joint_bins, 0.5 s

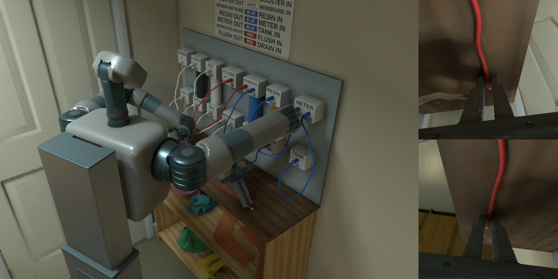R joints 93 21 -130 111 -88 91 19, 442 -260 18, -22 -61 -76, 94 -34 0, 14. L joints 86 27 -117 96 -121 95 -33, 643 288 17, 22 60 -77, -94 35 0, 14. Torso joints 709. Base. Camera -621 -749 1042, 72 46 -52, 52 -85 -2

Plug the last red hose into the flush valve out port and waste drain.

138 129 133 148 134 133 137 0 139 137 129 151 131 138 131 0 128 128 128 128
